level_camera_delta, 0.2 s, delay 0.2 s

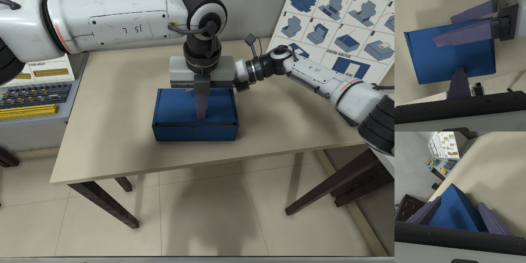R -3 421 467, -91 42 0, 35 74 58, 104. L 10 392 348, 1 100 9, 100 -1 0, 0. Base. Head 0 54. Camera 1296, 0 81 59, 100 0 0

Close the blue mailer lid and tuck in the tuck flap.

R500500500500500500500 L500518499500500500500 B500500500
